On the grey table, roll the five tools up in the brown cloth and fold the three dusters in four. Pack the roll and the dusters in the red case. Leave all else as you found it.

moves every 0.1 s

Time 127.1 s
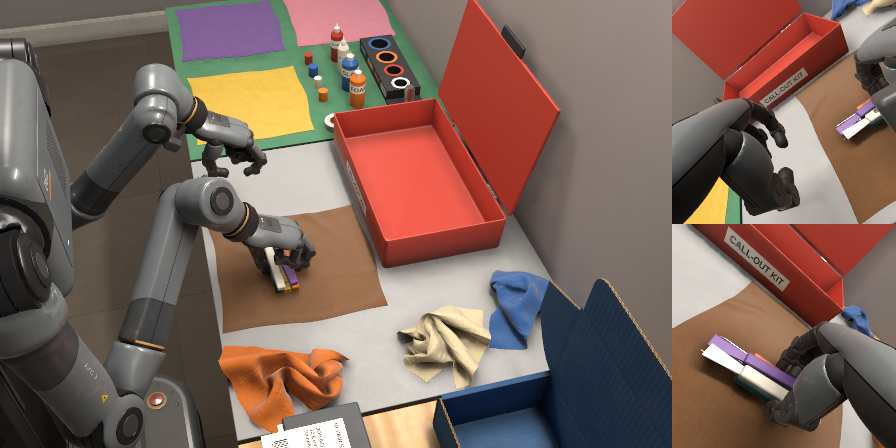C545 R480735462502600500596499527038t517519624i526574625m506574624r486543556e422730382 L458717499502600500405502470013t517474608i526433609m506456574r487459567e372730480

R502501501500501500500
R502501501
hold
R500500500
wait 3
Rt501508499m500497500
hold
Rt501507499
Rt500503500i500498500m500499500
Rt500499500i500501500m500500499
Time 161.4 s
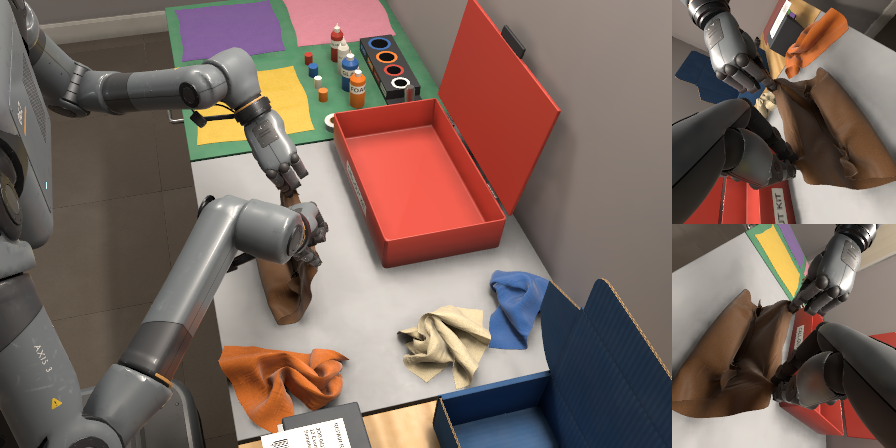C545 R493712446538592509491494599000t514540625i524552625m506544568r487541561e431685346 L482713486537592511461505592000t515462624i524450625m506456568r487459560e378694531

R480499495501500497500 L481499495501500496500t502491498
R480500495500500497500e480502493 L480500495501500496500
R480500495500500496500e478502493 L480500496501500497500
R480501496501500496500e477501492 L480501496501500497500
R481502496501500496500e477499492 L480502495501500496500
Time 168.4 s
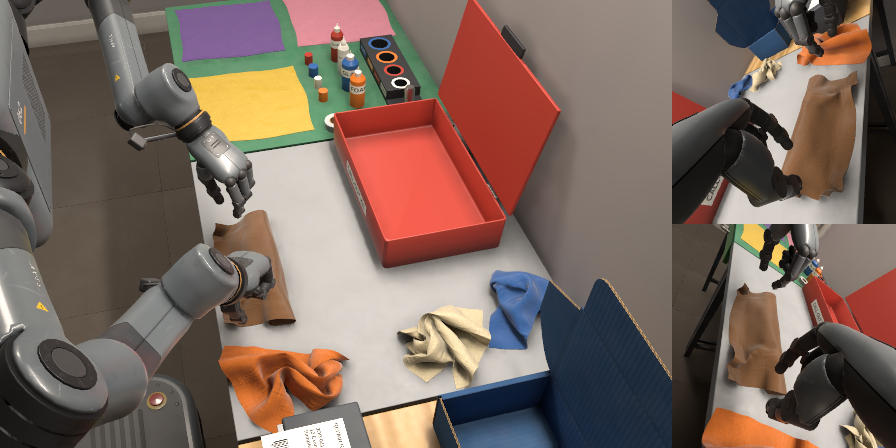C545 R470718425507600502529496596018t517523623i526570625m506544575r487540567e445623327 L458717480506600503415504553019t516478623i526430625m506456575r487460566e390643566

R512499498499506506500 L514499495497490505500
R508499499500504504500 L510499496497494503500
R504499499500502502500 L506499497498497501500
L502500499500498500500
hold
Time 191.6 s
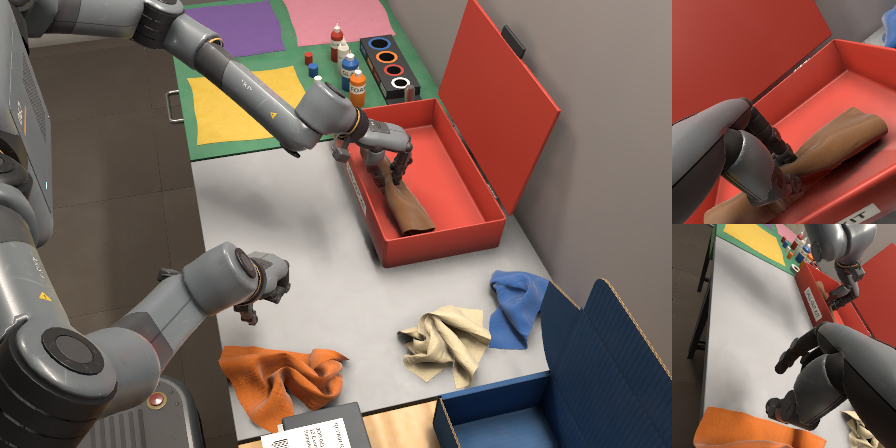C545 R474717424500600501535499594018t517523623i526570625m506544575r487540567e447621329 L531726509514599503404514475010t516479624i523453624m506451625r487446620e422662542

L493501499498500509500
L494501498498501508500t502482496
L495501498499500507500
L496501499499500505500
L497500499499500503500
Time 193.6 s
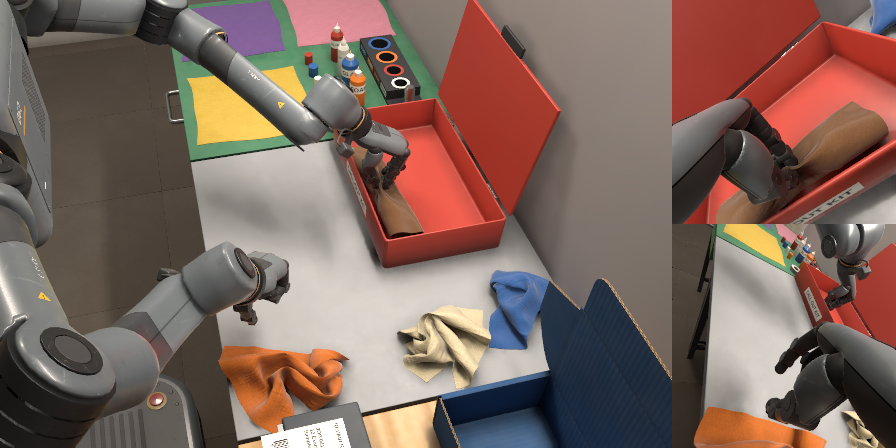C545 R474717424501600501535499594018t517523623i526570625m506544575r487540567e447621329 L527728508500600500403500475000t516472623i523456623m506454624r487446620e424660542

hold
hold
hold
hold
hold
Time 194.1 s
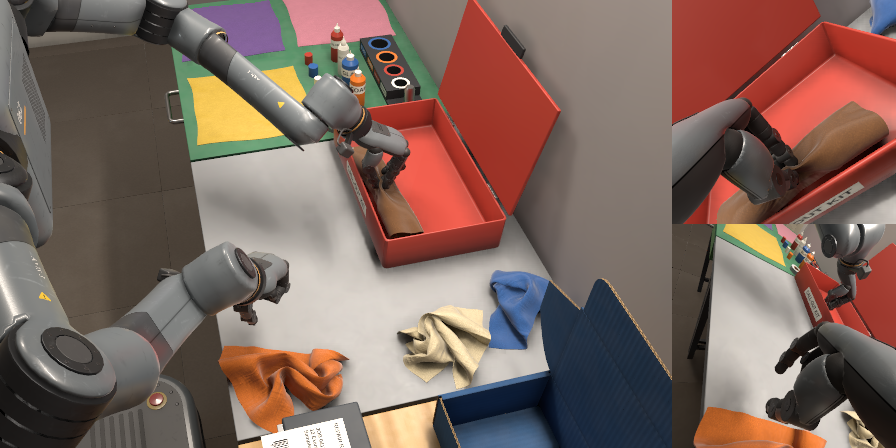C545 R474717424500600501535499594018t517523623i526570625m506544575r487540567e447621329 L527728508500600500403500475000t516472623i523456623m506454624r487446620e424660542

hold
L501501501t502490498i500502499m500501499r500499500
L501503501t502496499i501491502m500491500r499493501
Lt501504501i502477504m500481501r499485501
Lt501507501i502474502m500479501r499488500
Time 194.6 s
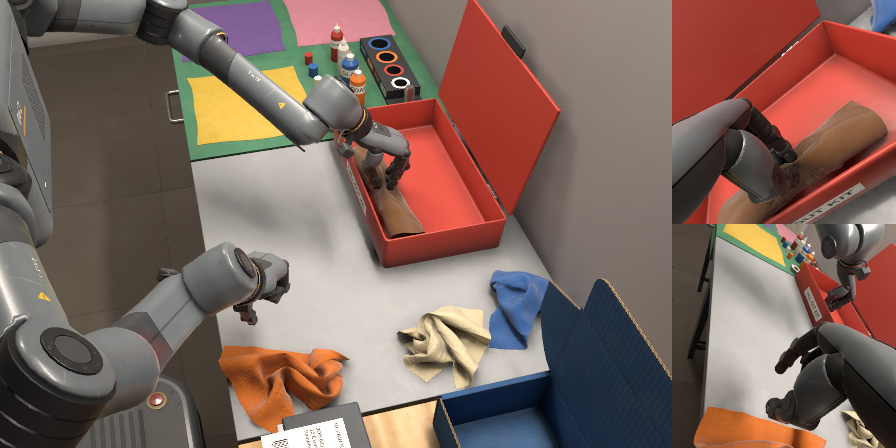C545 R474717424500600501535499594018t517523623i526570625m506544575r487540567e447621329 L528728508500600500403500475015t517473623i524442626m506441625r486436621e424660541

L501501500t500509501i502478498m500486500r499491500
Lm500491500r499494500
Lt500502500i500496499
L500499500i500500501
Lt500499500
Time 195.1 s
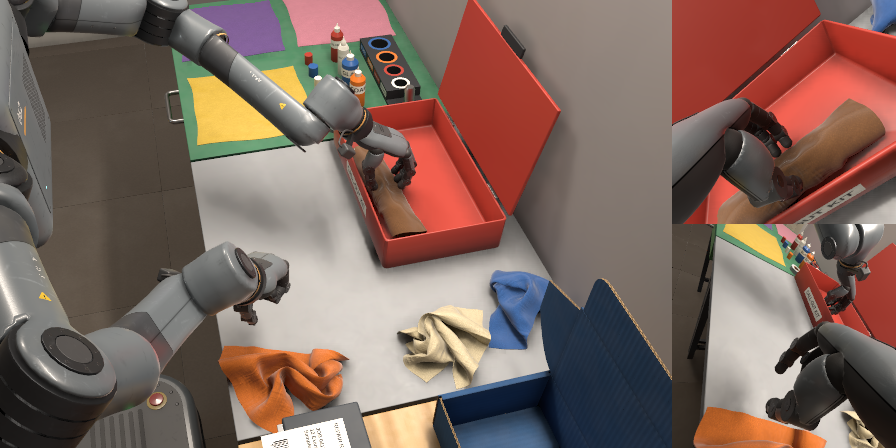C545 R474717424500600501535499594018t517523623i526570625m506544575r487540567e447621329 L528728508500600500403500475035t517479623i526427625m506428625r485428621e424660541

hold
Li500501500
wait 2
L500496500
L500492500
L501485500
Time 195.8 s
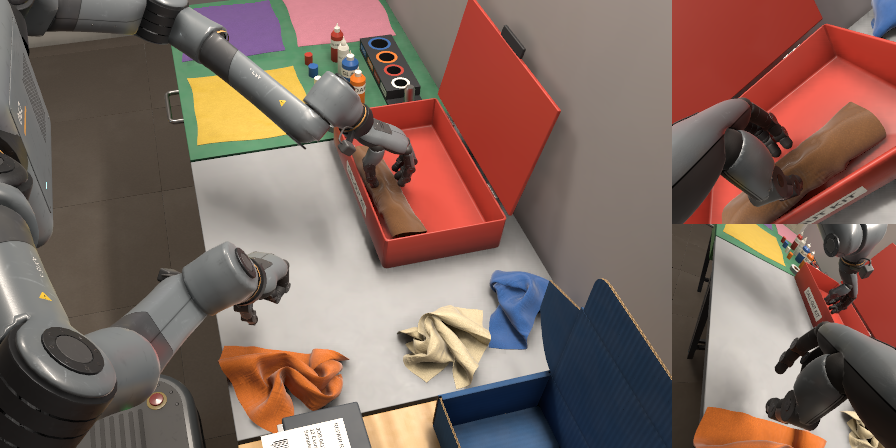C545 R474717424500600501535499594018t517523623i526570625m506544575r487540567e447621329 L528726508500600500403500475034t517478623i526428625m506428625r485428621e424660542

L500478501
L497472501500502499500
L494469501501503498500
L489469501501503497500
L485472500500505497500e487486518
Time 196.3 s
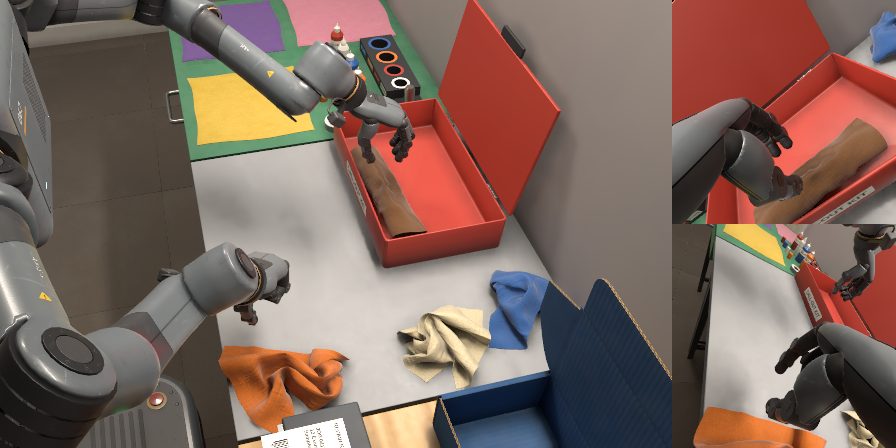C545 R474717424500600501535499594018t517523623i526570625m506544575r487540567e447621329 L525710508504600501402504480034t517478623i526428625m506428625r485428621e421654548

L482480498500508498500e486486517
L480486495500511500500
L477490493500513500500
L474492492500513500500
L473495492500511501500
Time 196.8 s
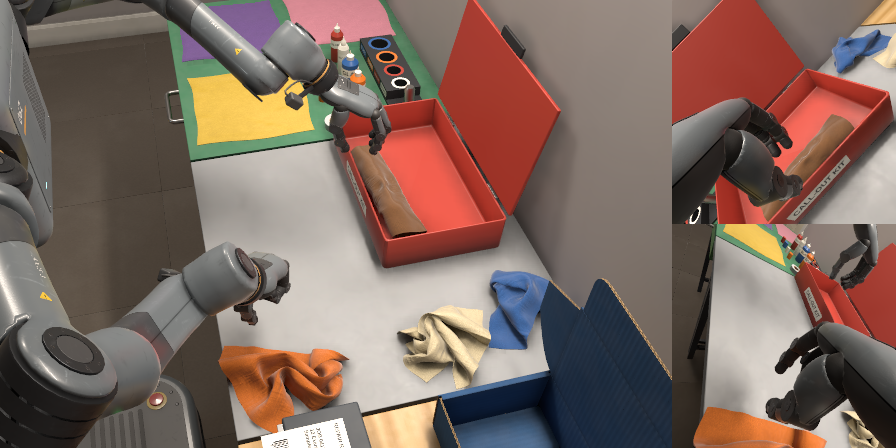C545 R474717424500600501535499594018t517523623i526570625m506544575r487540567e447621329 L512703505505600500400505501034t517478623i526428625m506428625r485428621e412648556

L476497492500509501500
L484499494499506500500
L491500496499504500500
L496500499
hold
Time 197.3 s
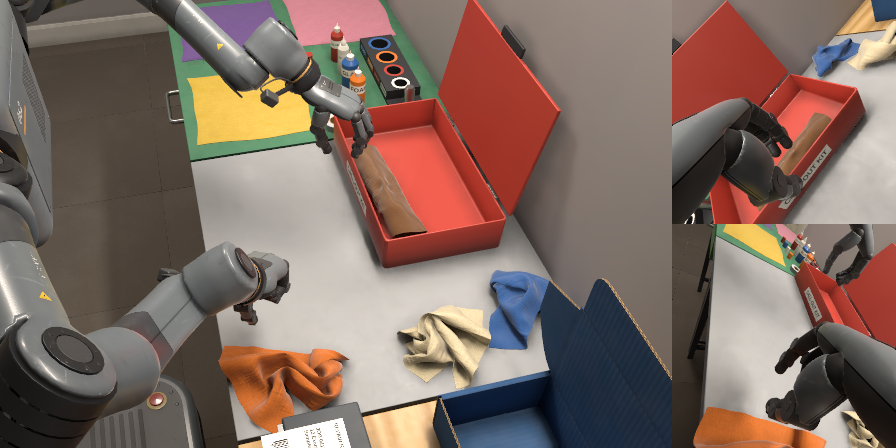C545 R474717424500600501535499594018t517523623i526570625m506544575r487540567e447621329 L506703503505600499401505510034t517478623i526428625m506428625r485428621e406646560

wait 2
Lt500504501i501495501m500504498r500501499
Lt500514502i502484502m500517487r501513493
Lt500525501i502474501m500526470r502526478
Lt500528498i502475498m500522462r502528459
Lt500520496i501484496m500509470r501516457
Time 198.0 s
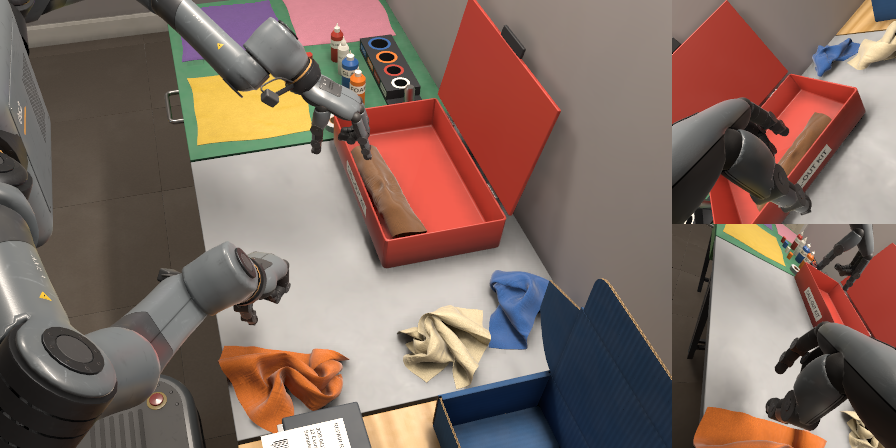C545 R474717424500600501535499594018t517523623i526570625m506544575r487540567e447621329 L506703503505600499401505510058t517502625i528402626m506454594r487455596e407646560

Lm500502481r500506474
hold
Lm500500496r500500495
hold
hold
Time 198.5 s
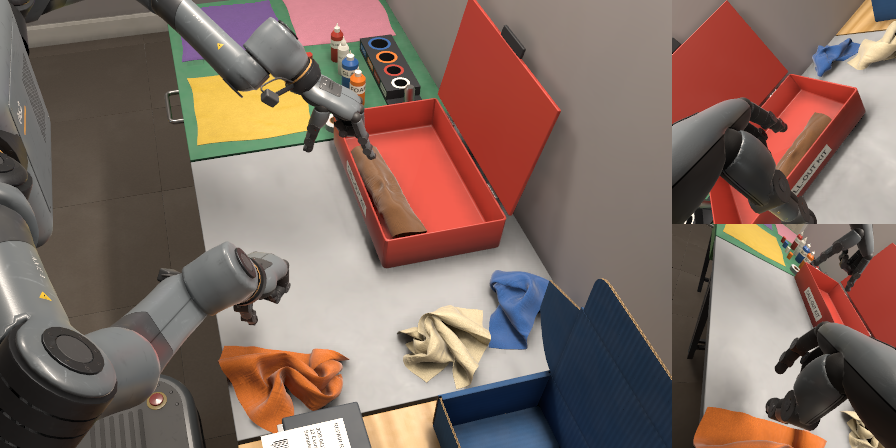C545 R474717424500600501535499594018t517523623i526570625m506544575r487540567e447621329 L506703503505600499401505510069t516513622i529399625m506456575r487460567e407646560

L499500499t500498501i500498500
R501499499500498500500 L498500496t500487502i499504500
R503498498500496500500 L496500493t500482502i499510500
R507498496500493500500 L492501487501500501500i499512500
R509497495500490500500 L489502481t500490500i499511500
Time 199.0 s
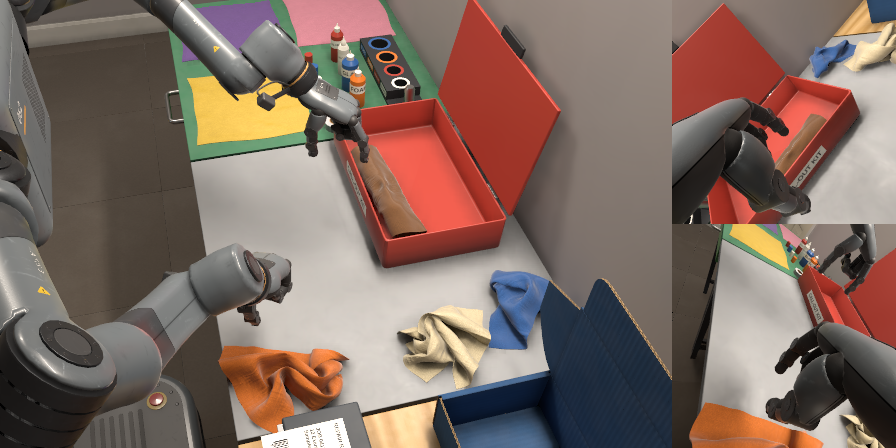C545 R476717423500600501529499596018t517523623i526570625m506544575r487540567e447619329 L504703499505600499401505510048t517496624i528408625m506456575r487460567e407647559

R511496494499487500500 L487502476500501501500t500490500i499511500
R512496494499486500500 L486502475500501502500t500487500i499511500e506504496
R511497494500486500500 L486503475t500489500i499511500e508503495
R511498494499487500500e511484513 L487503477500501501500t500492500i499511500
R510498494499487500500e508495508 L487502476500501501500t500494500i499506500
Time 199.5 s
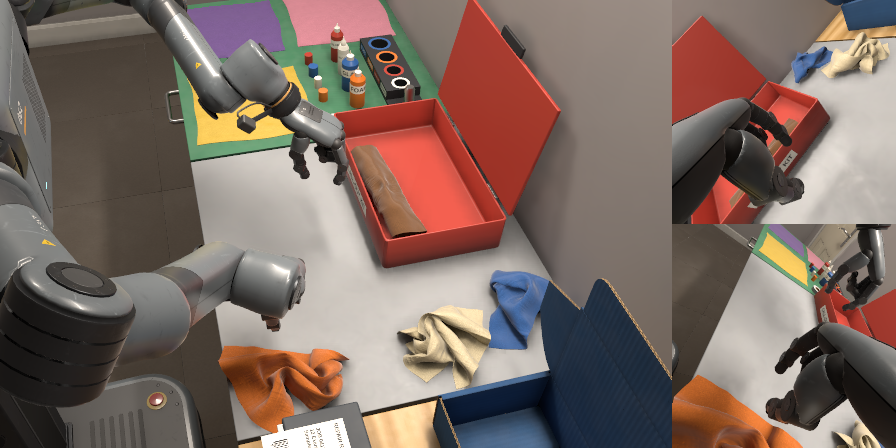C545 R482715420501600500505500600018t517523623i526570625m506544575r487540567e452609335 L497704486503600500401503511024t517481624i526426625m506456575r487460567e410650557

R510497495499485501500e508501506 L485503473500501502500t500499500i499504500
R511497495500484501500e508504505 L485503471t500501499i500503499
R511498496500484501500e509505506 L486504471500501501500t500499500i500501500
R511499496500484501500 L486504471t500498500
R511500496500484500500 L485504471500499501500
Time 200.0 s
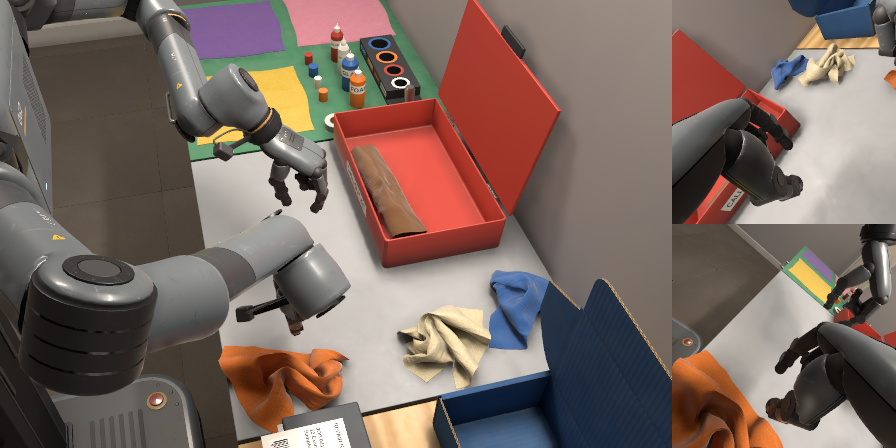C545 R488714417500600500476500597018t517523623i526570625m506544575r487540567e457611338 L489706470501600500401501513019t517478624i526430625m506456575r487460567e416656551

R510500496500485500500 L484505470500497501500
R510500497499485500500 L485504469500496500500
R510500497499484500500 L485504469500496500500
R510501498500484500500 L485505470500497500500
R510503498500485500500 L486505470500497500500e514510477
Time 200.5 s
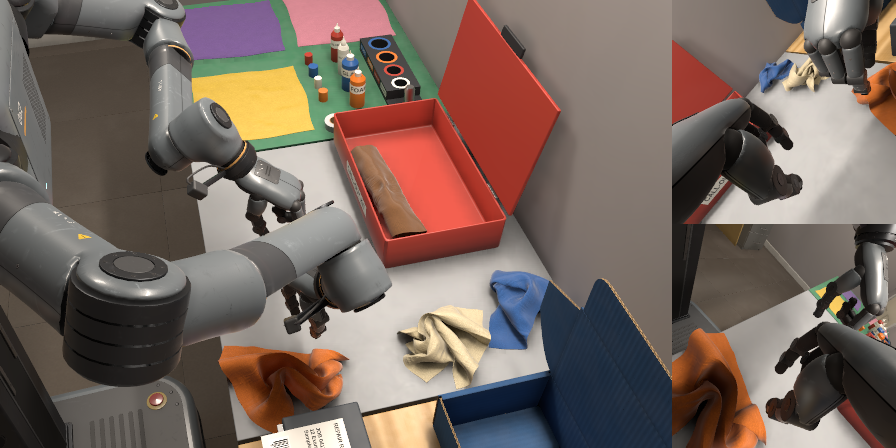C545 R494714416500600500448500585018t517523623i526570625m506544575r487540567e463615343 L481709453500600500400500506018t517477624i526430625m506456575r487460567e423664540

R510504498500485500500 L486506470500497501500
R510504498500485500500 L486506470500496500500
R510505498500484500500 L487507470500496500500
R509506498499484500500e512505516 L488508471500497500500
R509507499499485500500 L488508472500497500500
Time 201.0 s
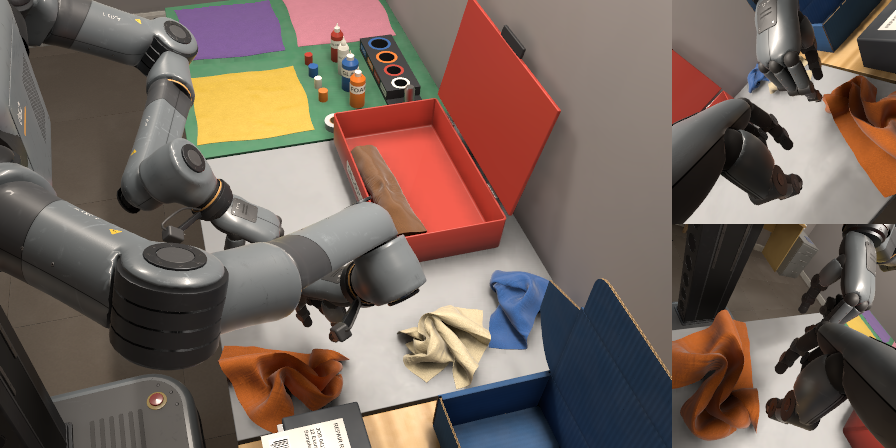C545 R500717414500600500425500566018t517523623i526570625m506544575r487540567e469620351 L474713436500600500400500499018t517477624i526430625m506456575r487460567e429670525

R509507500500485500500 L489510473500496500500
R508509500500485500500 L490513475500496500500
R508508499500485499500 L491516477500496500500e503508475
R507508500500486499500 L493517480500496500500
R505507501500489500500 L495516484500496500500
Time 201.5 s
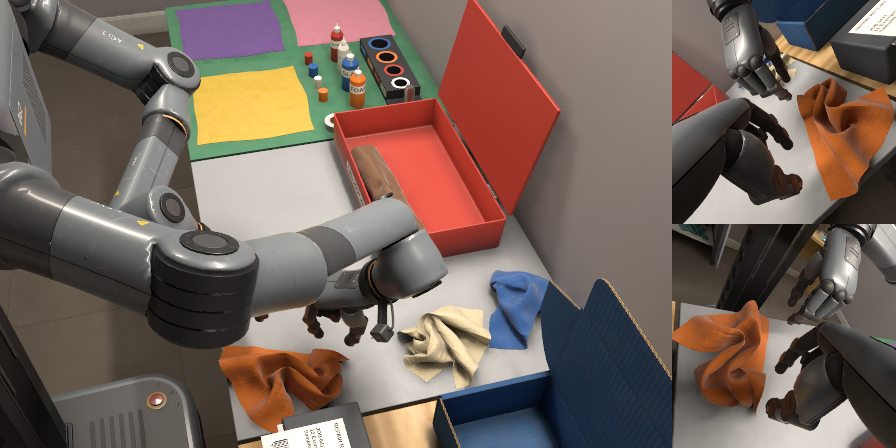C545 R504722414500600501409500542018t517523623i526570625m506544575r487540567e474625359 L469720423500600500400500492018t517477624i526430625m506456575r487460567e431676511

R504504501499493500500 L496512490
R502502500499496499500 L498507494499499500500
hold
R500500500500500500500
hold
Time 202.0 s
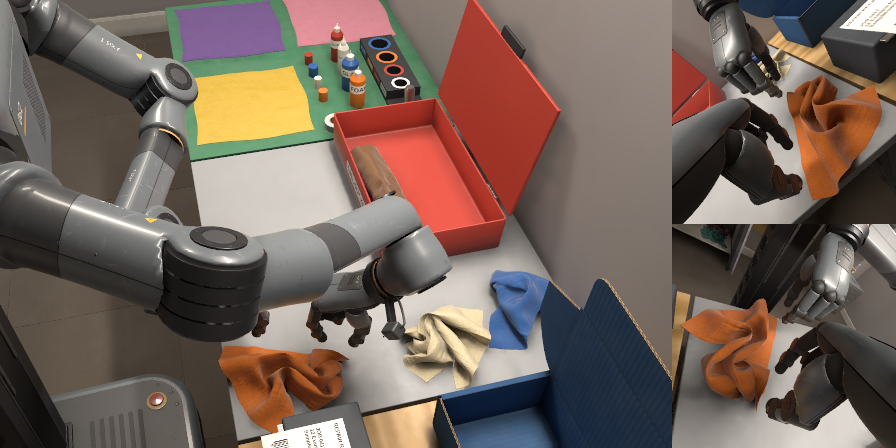C545 R505723414500600500406500535018t517523623i526570625m506544575r487540567e476626361 L468724420500600500401500489018t517477624i526430625m506456575r487460567e430678507

hold
L500502500
L499504500500499500500
L499507500
L500511500500498500500
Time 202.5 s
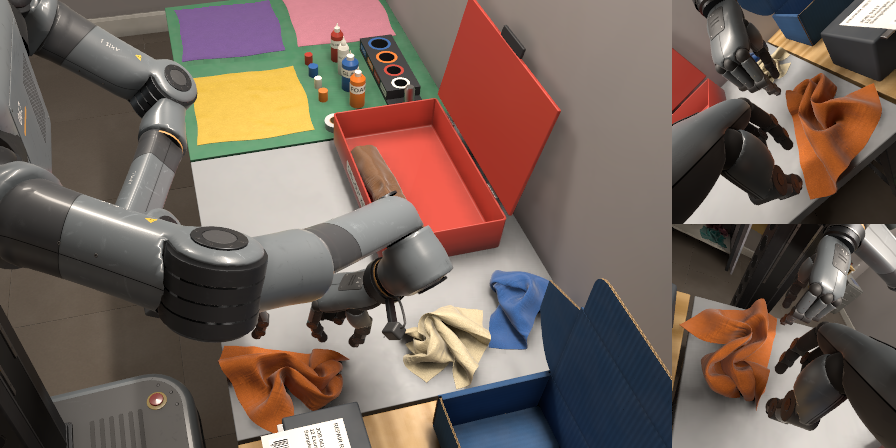C545 R505723414500600500406500535018t517523623i526570625m506544575r487540567e476626361 L468726420500600500401499488018t517477624i526430625m506456575r487460567e430678507

L500514500500497500500
L499514500500497501500
L499514501500498501500
L500512500500498500500e499501498
L500508500
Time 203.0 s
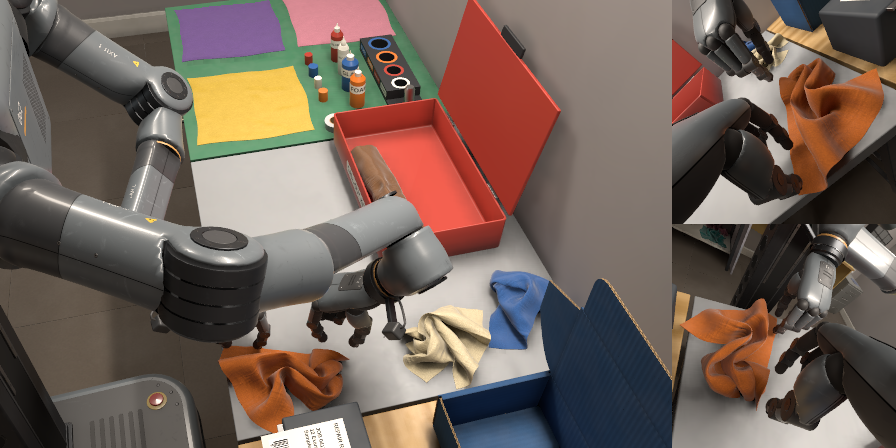C545 R505723414500600500406500535018t517523623i526570625m506544575r487540567e476626361 L467733420499600500401499483018t517477624i526430625m506456575r487460567e428680505

L500505500
hold
hold
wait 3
L500501500
L500503500
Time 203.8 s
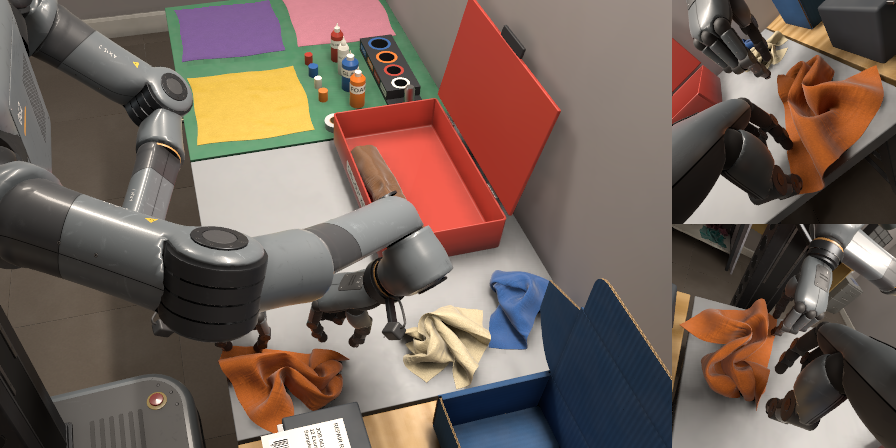C545 R505723414500600500406500535018t517523623i526570625m506544575r487540567e476626361 L467735420499600500401499483018t517477624i526430625m506456575r487460567e428681505

L499503500
L499503500
L500503500
L500503500
hold
hold
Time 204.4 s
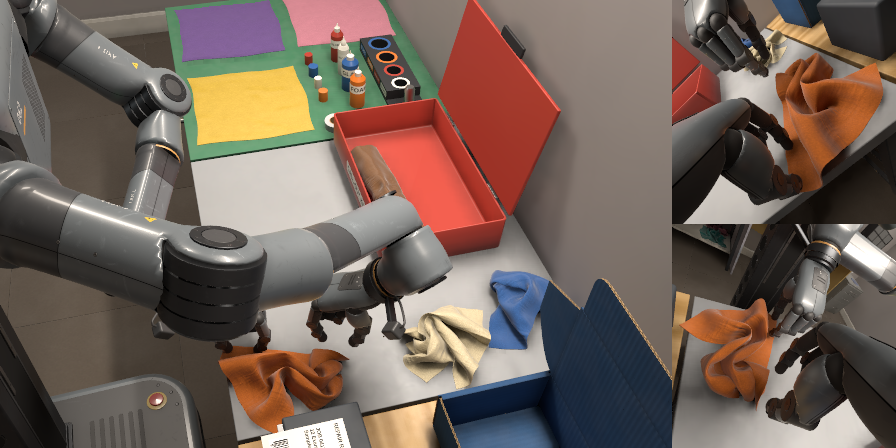C545 R505723414500600500406500535018t517523623i526570625m506544575r487540567e476626361 L467736420499600499401499483018t516477624i526430625m506456575r487460567e427681505

L500503500
hold
hold
R500500500
Lt501500499
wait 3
Lt500499501i500503500
Lt500497501i500505500
L501503500i500505500
Lt500495500i500505500
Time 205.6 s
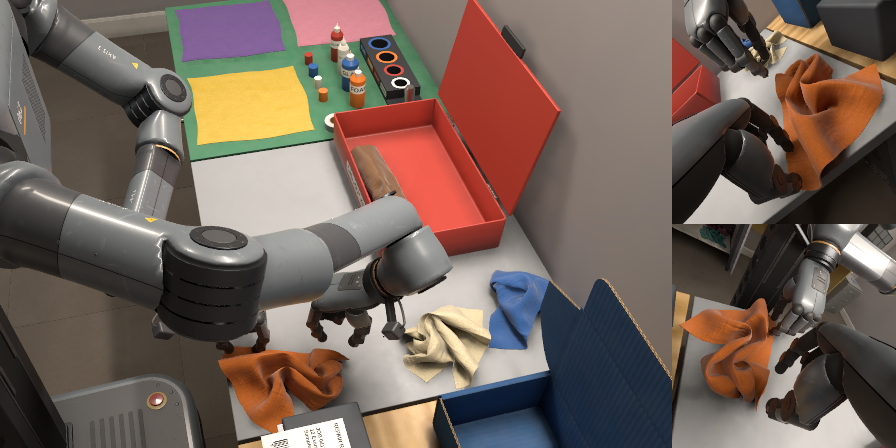C545 R505723414500600500406500535018t517523623i526570625m506544575r487540567e476626361 L468736420499600499401499483014t517476624i525434625m506456575r487460567e427681505

L502503501t500495500i500505500
Lt500495500i500505500
L502503501t500495500i500506500
L502503501t500495500i500505500
Lt500494500i500506500
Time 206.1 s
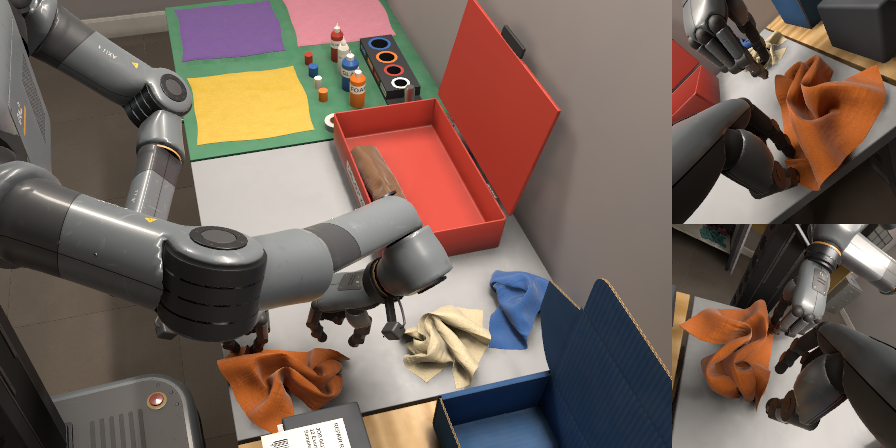C545 R505723414500600500406500535018t517523623i526570625m506544575r487540567e476626361 L469736419499600499401499483004t517469624i524442625m506456575r487460567e428681505

L501503501t500494500i500506500
Lt500494500i500506500
Lt500494500i500506499
Lt500493499i499507498
Lt500492499
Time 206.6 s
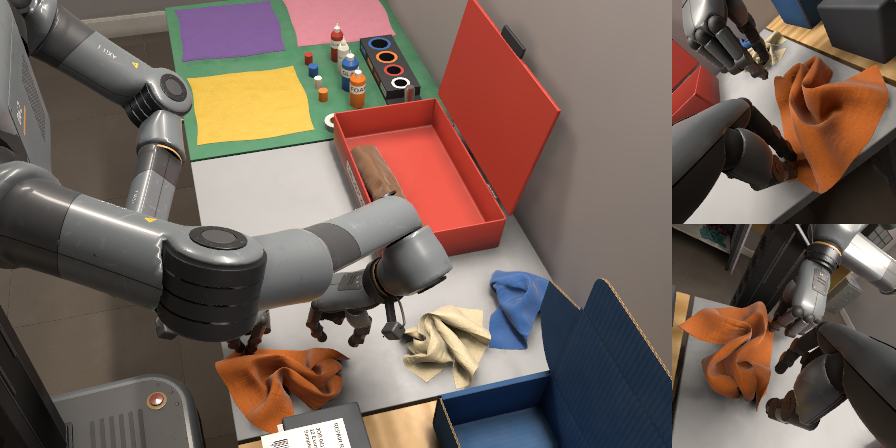C545 R505723414500600500406500535018t517523623i526570625m506544575r487540567e476626361 L469736419499600499401499483000t516463625i524448625m506456575r487460567e428681505

Lt501495499i500504499
Lt501490497i499509497m500500498r500500498
L500503502t502485495i499513495m500500497r500500497
Lm500500497r500500497
Lm500500497r500500497
Lm500500497r500500497
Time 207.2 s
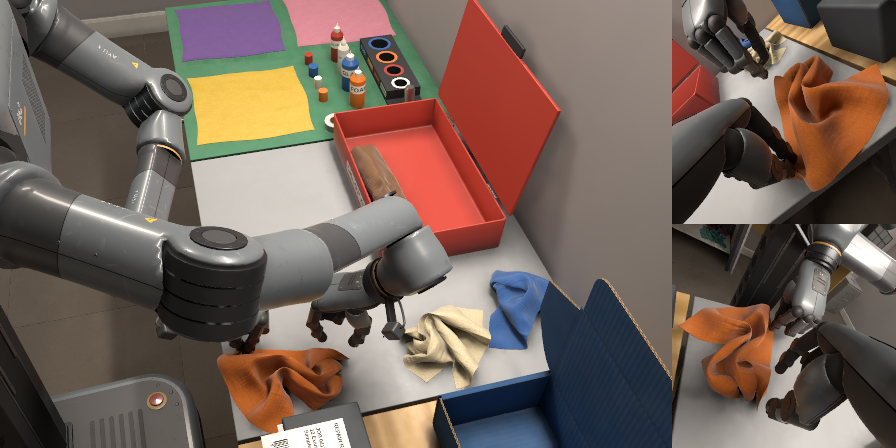C545 R505723414500600500406500535018t517523623i526570625m506544575r487540567e476626361 L469736419499600499401499483000t514461624i524450625m506456572r487460563e428681505

Lm500500497r500500497
Lm500500497r500500497
Lm500500497r500500497
Lm500500497
R500499500 L500500502m500500497r500499498
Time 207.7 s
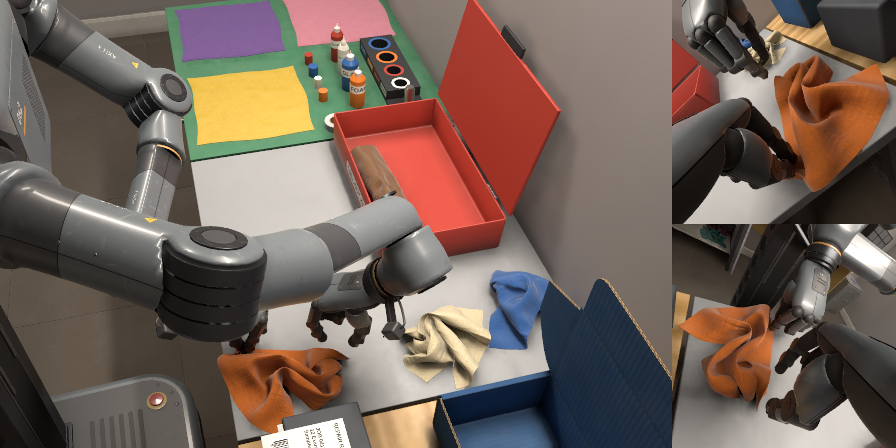C545 R505723414500600500406500535018t517523623i526570625m506544575r487540567e476626361 L469736419499600499401499483000t514461624i524450625m506456567r487460558e428681505

R501497501500501500500 L500497504500502500500m500500497
R501494501500502500500 L500492506500504499500r500499499
R501492502500503500500 L499488509500506499500m500499498r500498499
R501490503500504500500e499492499 L498489512500509499500
R501489503500504500500 L498491515500511500500
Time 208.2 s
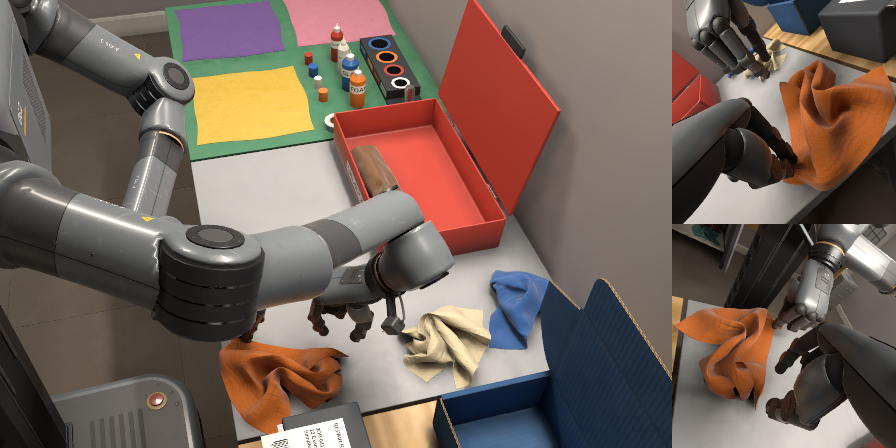C545 R506719415500600500408500539018t517523623i526570625m506544575r487540567e475624360 L468732423500600500400500493000t513460624i524451625m506455563r486457556e428678512

R501491503500504500500 L498494517500512500500
R501493503500504500500 L498495518500512500500
R501495502500505500500 L497496519500512500500
R500496502500505500500 L497497520500513500500
R499497503500505500500 L497497520500513500500e497483528
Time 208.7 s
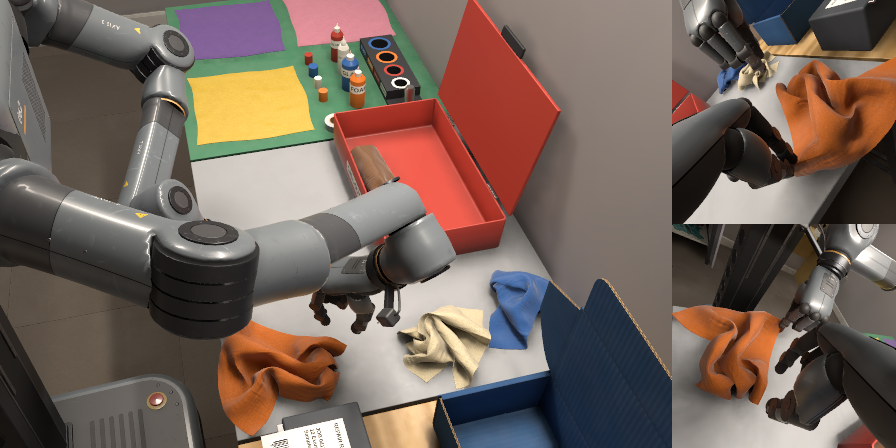C545 R506716417500600500412500547018t517523623i526570625m506544575r487540567e474622359 L467729434500600500401500516000t513460624i524451624m506455563r486457556e426672527

R500497503500505500500 L498497521500512500500
R500497503500506500500 L498498521500512501500
R500497502500506500500 L498499522500512501500
R500498502500505500500 L497499523500511500500
R499498503501505500500 L497499523500510500500
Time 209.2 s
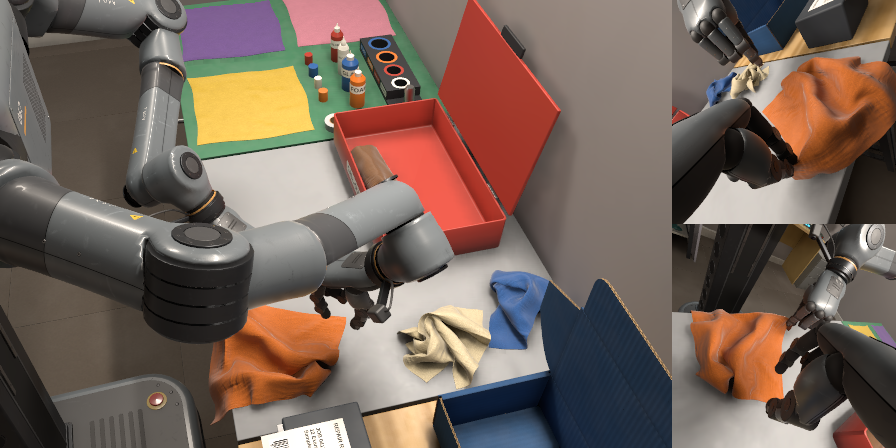C545 R506714418500600499417500556018t517523623i526570625m506544575r487540567e473621357 L465728445500600500408500539000t513460624i524451624m506455563r486457556e422662542

R499498503501505500500 L498499523500509500500e490480522
R500498502500504500500 L499499523500508500500
R501498502500504500500e500495501 L500499523500508500500
R500498503500505500500 L499500524500509500500
R499498503500505500500 L499500524500509501500
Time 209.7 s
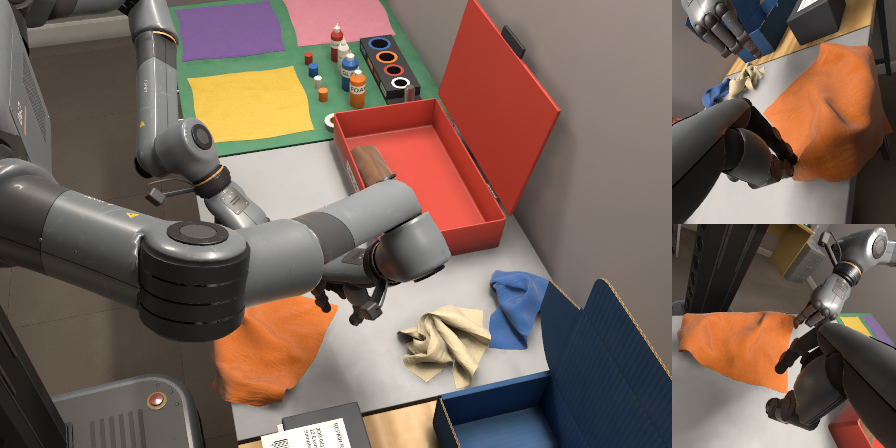C545 R506713420500600500423500563018t517523623i526570625m506544575r487540567e473620356 L465727458500600500416500554000t513460624i524452624m506455563r486457556e415652553

R499498502500504500500 L499500523500508501500
R499498502500504500500 L500500523500508500500
R500499503500504500500 L500499523500508500500
R500499503500504500500 L500499524500508500500
R499499503500505500500 L501500524500507500500
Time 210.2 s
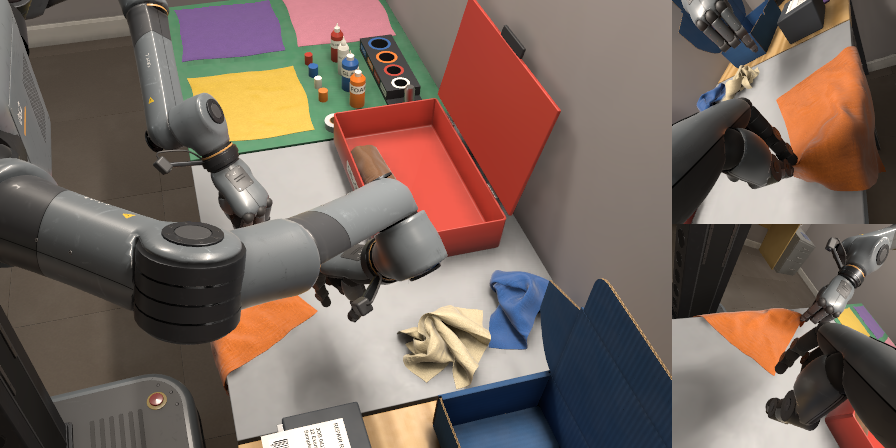C545 R506712421500600500428500569018t517523623i526570625m506544575r487540567e472619355 L464727472500600500425500567000t513460624i524452624m506455563r486457556e408641560

R499499503500505500500 L501501523500506500500
R499499502500504500500 L501500523500504500500
R500499502500504500500 L502500523500503501500
R500499503500505500500 L503501523500504501500i499510496
R499499503500505500500 L504501523500504500500
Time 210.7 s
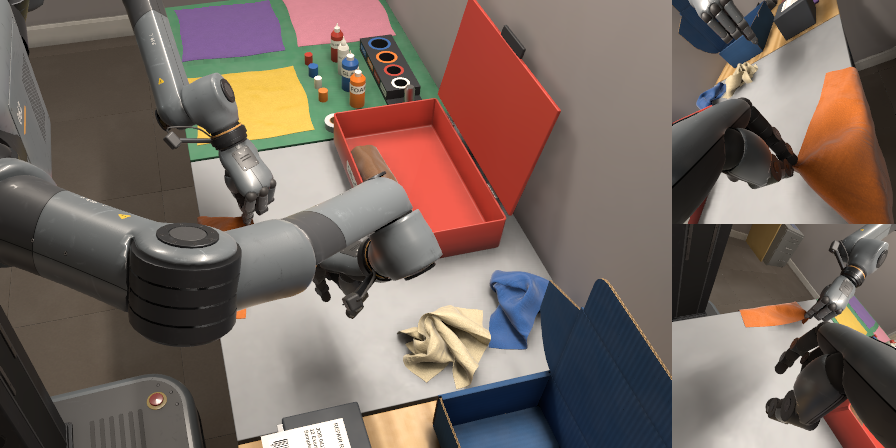C545 R506712423500600500435500576018t517523623i526570625m506544575r487540567e471618354 L465728484500600500432500573000t513460624i524452624m506455563r486457556e403632563

R499499503500504500500 L504500523500503500500
R499499503500504500500 L503501523501503500500
R499500503501505500500 L503501523501503500500
R500500503501505500500 L504501521500503500500
R499500502500503500500 L504501517500503500500
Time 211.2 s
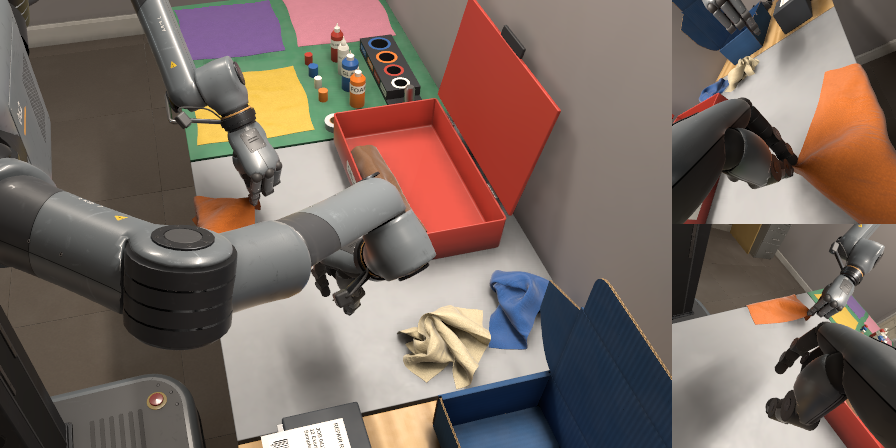C545 R505712424500600500442500581018t517523623i526570625m506544575r487540567e471618353 L467728497500600500436500577000t513460624i524452624m506455563r486457556e403623563

R500500501500502500500 L503501512
R500500501 L502500507500501501500
R500500500500501500500
L500500501
hold
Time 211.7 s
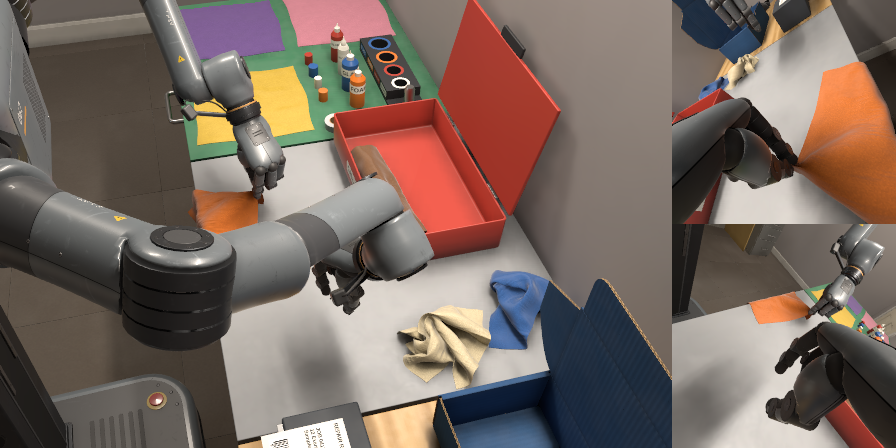C545 R505712425500600500444500583018t517523623i526570625m506544575r487540567e470618353 L468728501499600500438500578000t513460624i524452624m506455563r486457556e405619562

hold
hold
hold
hold
hold
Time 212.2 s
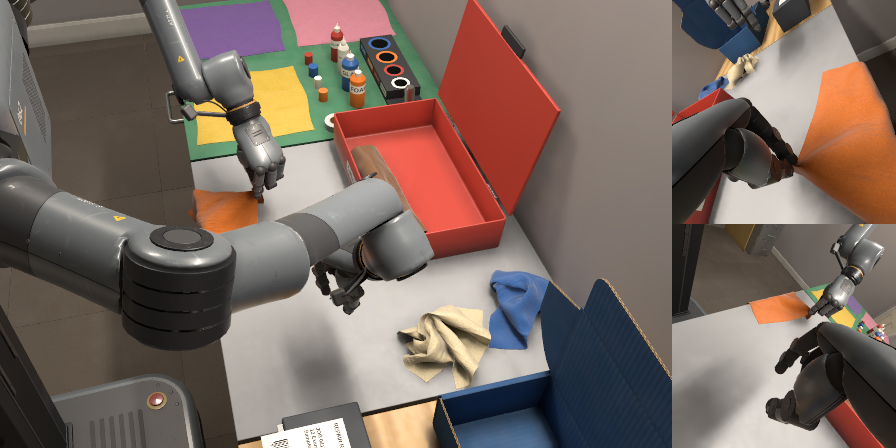C545 R505712425500600500444500583018t517523623i526570625m506544575r487540567e470618353 L468728501499600500438500578000t513460624i524452624m506455563r486457556e405619562

hold
R497500503500501500500
R493500507500503500500
R488501512500507500500e499494500
R484502517500510500500e499491501
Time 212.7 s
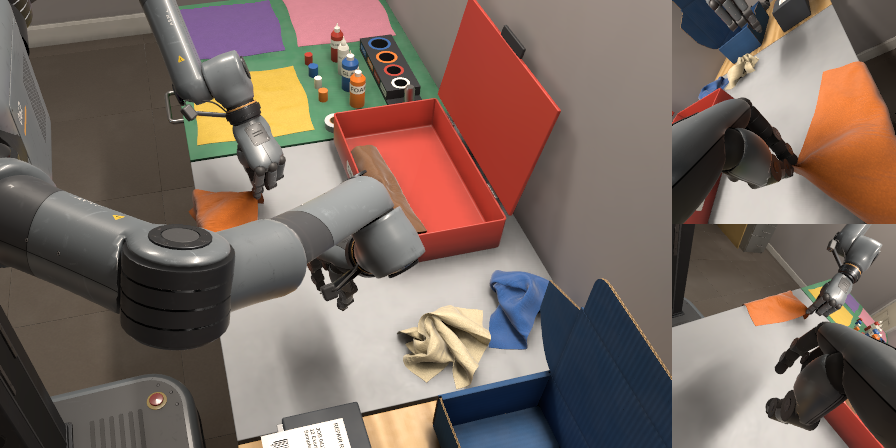C545 R502712428500600500448500586018t517523623i526570625m506544575r487540567e470616353 L468728501499600500438500578000t513460624i524452624m506455563r486457556e405619562

R480503522500512500500
R477504524500514500500
R476506524500515499500
R476507524500515499500e504484514
R475508524501514500500e507476525
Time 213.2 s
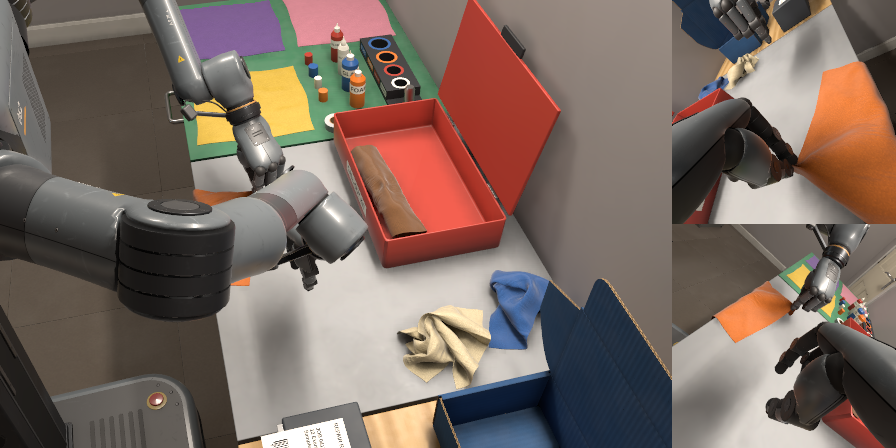C545 R490715440500600499472501596018t517523623i526570625m506544575r487540567e471610356 L468728501499600500438500578000t513460624i524452624m506455563r486457556e405619562

R473508524501514500500
R472510524500514501500
R473511523500514501500e501455596 L500500501500500499500
R475513520500515500500e492471597
R475515519499515499500e486488585
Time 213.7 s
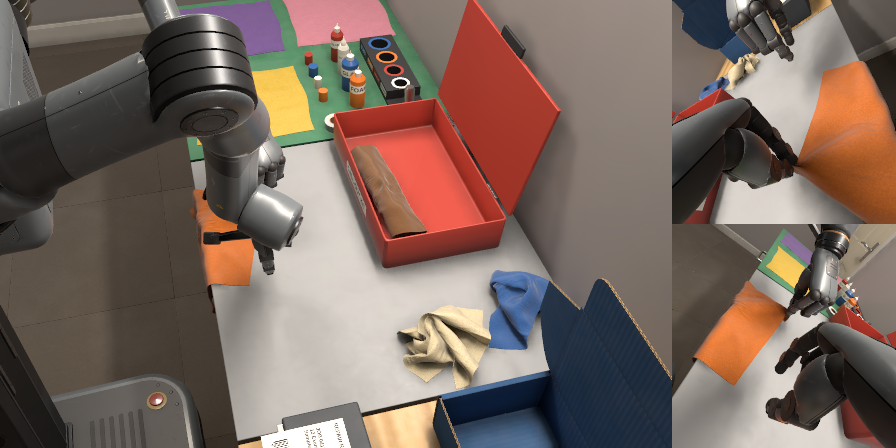C545 R475721453499600500499500600018t517523623i526570625m506544575r487540567e472590397 L468728501500600500438500578000t513460624i524452624m506455563r486457556e404620562

R476516517499513499500
R478515514499511500500
R484511511500508500500
R490507507500505500500
R494503503
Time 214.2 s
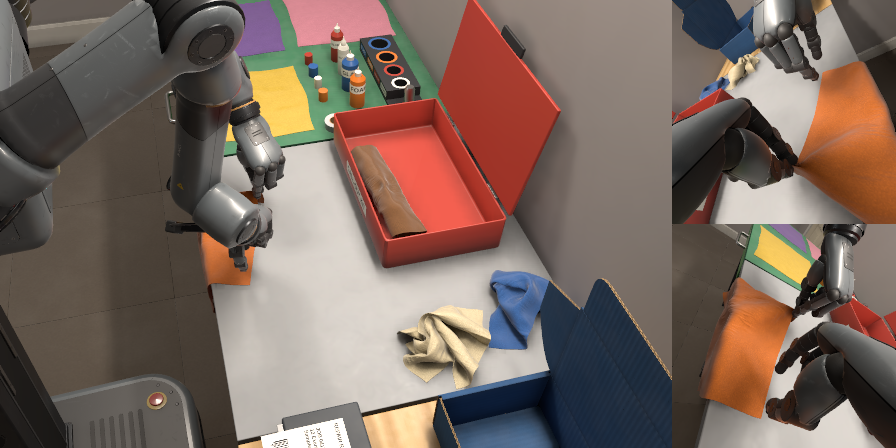C545 R466727460500600499518501598018t517523623i526570625m506544575r487540567e466592422 L468728501500600500438500578000t513460624i524452624m506455563r486457556e404620562

R498501501500501500500
hold
hold
hold
hold
hold
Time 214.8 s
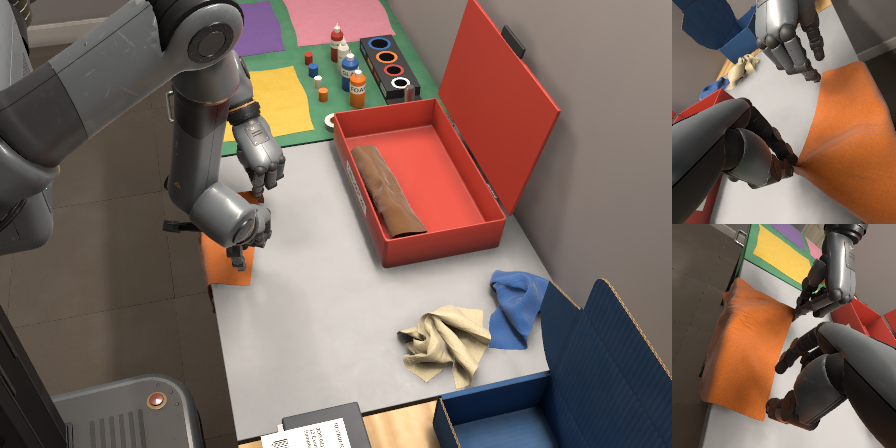C545 R465728460500600499519501598018t517523623i526570625m506544575r487540567e465592423 L468728501500600500438500578000t513460624i524452624m506455563r486457556e404620562

R500501500
R500504500
R500508500
R499511500
R500512500
